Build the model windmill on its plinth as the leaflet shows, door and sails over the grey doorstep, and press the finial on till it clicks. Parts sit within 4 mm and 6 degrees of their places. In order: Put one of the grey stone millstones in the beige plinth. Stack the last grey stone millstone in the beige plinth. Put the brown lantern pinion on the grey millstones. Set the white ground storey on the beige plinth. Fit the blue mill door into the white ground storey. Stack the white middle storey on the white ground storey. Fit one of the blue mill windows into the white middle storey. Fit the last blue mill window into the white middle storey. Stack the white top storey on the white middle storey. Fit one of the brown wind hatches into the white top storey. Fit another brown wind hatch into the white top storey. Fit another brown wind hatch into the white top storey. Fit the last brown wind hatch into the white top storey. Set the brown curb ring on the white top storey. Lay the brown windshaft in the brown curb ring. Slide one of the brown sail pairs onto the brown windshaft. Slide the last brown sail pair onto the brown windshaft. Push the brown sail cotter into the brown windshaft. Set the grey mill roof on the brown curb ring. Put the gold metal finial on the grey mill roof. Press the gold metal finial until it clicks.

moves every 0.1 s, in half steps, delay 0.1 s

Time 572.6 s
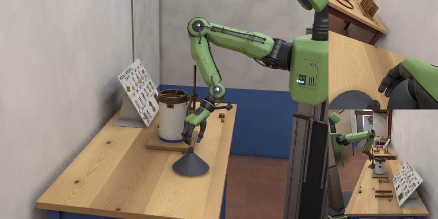C519 R528679659487599497422489438039t515520624i523574625m507573625r490540566e535576718

R485530496502498486500
R492528498504498487500
R498522499503498488500
R500512500502498492500
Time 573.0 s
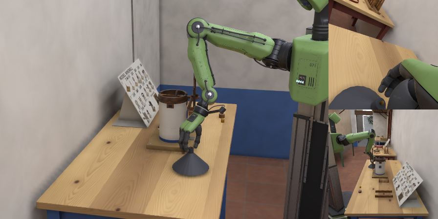C519 R525685658498600499423498436039t515520624i523574625m507573625r490540566e534575712

R500506500
hold
hold
hold
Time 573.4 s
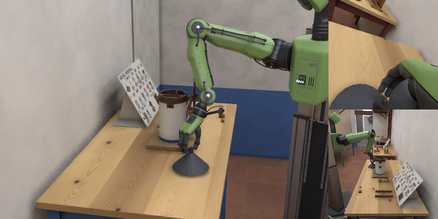C519 R526687658500600500423500436039t515520624i523574625m507573625r490540566e534575710

Rt500505500i500495500m500495500
hold
Rt500505500m500495500
Rt500504500i500495500m500495500
Rt500504500m500495500
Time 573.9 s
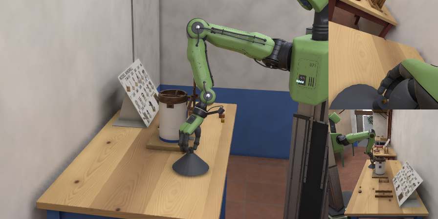C519 R526687658500600500423500436029t515524624i523569625m506569625r490540566e534575710

Rt500504500i500495500m500495500
Rt500504500i500495500m500495500
Rt500504500i500495500m500495500
Rt500499500i500495500m500495500
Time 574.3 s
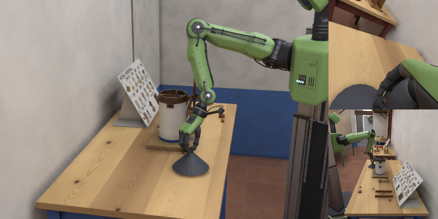C519 R526687658500600500423500436019t515528624i524564625m506563625r490540566e534575710

Ri500495500m500499500
Rt500507498i500498499m500497498
Rt501515496i499497498m499496497r500500497
Rt501515496
